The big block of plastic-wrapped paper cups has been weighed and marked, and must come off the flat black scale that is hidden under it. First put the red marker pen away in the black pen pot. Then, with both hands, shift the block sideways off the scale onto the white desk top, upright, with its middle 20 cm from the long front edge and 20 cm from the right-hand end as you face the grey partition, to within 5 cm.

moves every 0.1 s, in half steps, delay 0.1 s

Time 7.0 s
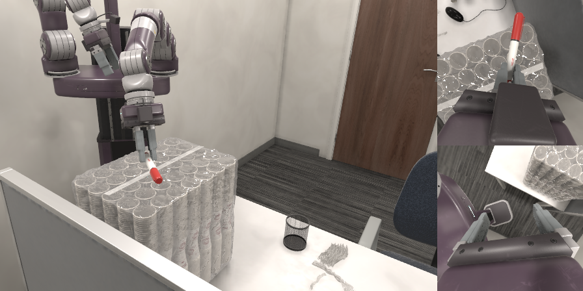C525 R418571542540592498501498400094e356478587 L467597438517589458408499461015e453527530

L588476549514524486500
L596482552521534479500
L597490554526540475500
L597496556528542474500
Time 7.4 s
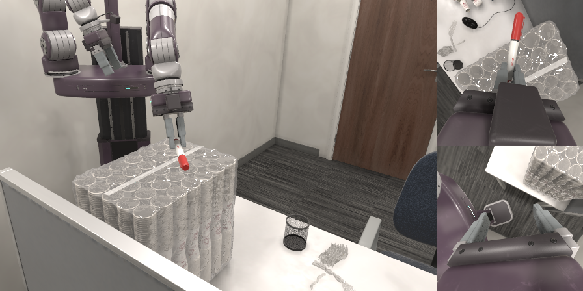C525 R418571542540592498501498400094e356478587 L486593448519592464403513481015e463521534

L599500557528542474500
L599504557528544474500
L599510555528544474500
L599516555528544474500
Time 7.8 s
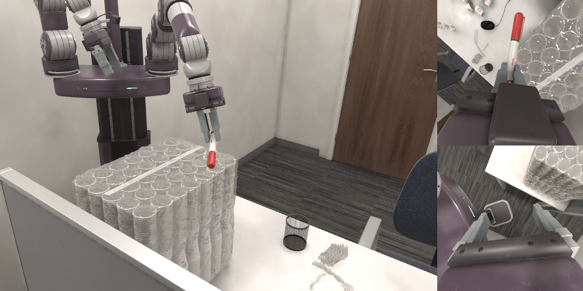C525 R418571542540592498501498400094e356478587 L508594460527593476407531517015e471521537

L598520552526544473500
L596524552526544471500
L596528550526542471500
L594536550526542471500
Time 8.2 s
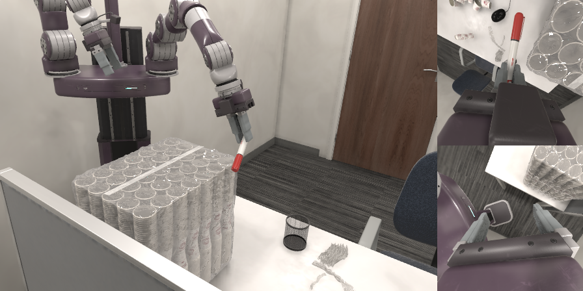C525 R418571542540592498501498400094e356478587 L532600472540590485428541556015e479523539

L590542547526544473500
L587548545528544474500
L585554544526544471500
L579560540526544471500
